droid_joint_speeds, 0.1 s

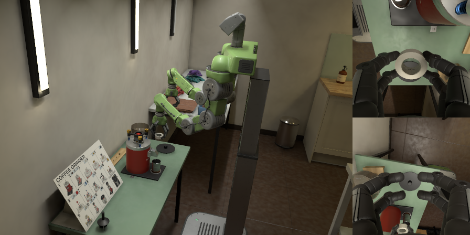R joints 28 -6 67 53 118 150 -102, 472 -406 997, 0 0 -100, -98 -21 0, 20, tips 19 -18 131, 18 18 130, -18 18 130, -18 -18 130. L joints -36 4 40 62 133 132 -13, 455 -81 914, 1 -4 -100, 100 -1 1, 38, tips 20 26 145, 18 -28 146, -18 -27 145, -18 27 145. Torso joints 794. Base. Camera -53 1595 1811, 21 -89 -40, -96 -26 7

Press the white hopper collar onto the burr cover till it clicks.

[0.00, 0.00, 0.00, 0.00, 0.00, 0.00, 0.00, 0.84, 0.000, 0.000, 0.000, 0.000, 0.000, 0.000, 0.000, 0.000, 0.000, 0.000, 0.000, 0.000, 0.20, -0.09, 0.88, -0.37, -0.76, 0.91, -0.94, 0.82, 0.000, 0.000, 0.000, 0.000, 0.000, 0.000, 0.000, 0.000, 0.000, 0.000, 0.000, 0.000, 0.000, 0.000, 0.000, 0.00]
